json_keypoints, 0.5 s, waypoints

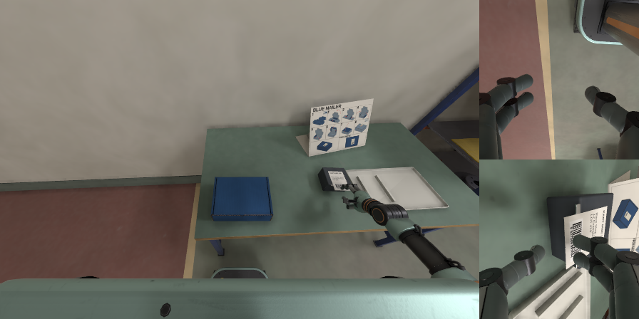R 477 -512 887, 69 -3 -72, 72 -3 69, 32, tips 0 -25 145, 12 23 146, -12 24 147. L -145 287 702, -24 0 -97, 0 -100 0, 60, tips 0 39 145, 12 -38 147, -12 -38 147. Base. Head 0 52. Camera 125 -1 1596, 62 0 -78, 0 -100 0
{"right": {"points": [393.7, -508.1, 973.6, 458.3, -510.7, 869.3, 495.5, -512.4, 905.1], "thumb": [0.0, -25.0, 145.3], "index": [11.5, 23.5, 146.2], "middle": [-11.5, 24.0, 146.6]}, "left": {"points": [-115.7, 286.5, 818.2, -144.6, 246.8, 701.7, -144.6, 326.4, 701.8], "thumb": [0.0, 38.9, 145.3], "index": [11.5, -37.7, 146.8], "middle": [-11.5, -38.0, 147.0]}, "base": [0.0, 0.0, 0.000], "head": [0.000, 0.900]}

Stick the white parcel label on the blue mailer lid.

{"right": {"points": [429.9, -507.9, 967.7, 494.6, -510.9, 863.4, 531.6, -512.9, 899.2], "thumb": [0.0, -25.1, 145.3], "index": [11.5, 23.6, 146.1], "middle": [-11.5, 24.1, 146.5]}, "left": {"points": [-115.5, 286.7, 818.3, -144.4, 247.0, 701.8, -144.3, 326.6, 701.8], "thumb": [0.0, 39.3, 145.6], "index": [11.5, -37.9, 146.8], "middle": [-11.5, -38.3, 147.0]}, "base": [0.0, -0.1, 0.000], "head": [-0.002, 0.899]}
